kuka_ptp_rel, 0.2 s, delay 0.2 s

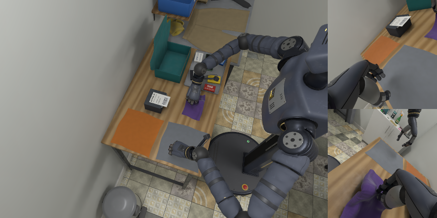R joints 41 43 -65 98 82 -56 -48, 447 -114 60, -1 0 -100, 6 100 0, 0, tips 15 38 124, 22 49 125, 3 49 125, -13 47 122, -28 49 109. L joints 47 64 -77 117 35 -47 47, 471 229 103, 0 0 -100, -93 35 0, 36, tips 15 -21 125, 21 -72 125, 4 -72 125, -12 -72 122, -28 -74 109. Torso joints 808. Base. Camera 462 558 1217, 12 -44 -89, -97 -24 -1

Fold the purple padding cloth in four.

R: PTP_REL {A1 0.44, A2 0.34, A3 0.23, A4 0.82, A5 0.11, A6 -0.55, A7 0.70}
L: GRIP(36.3)
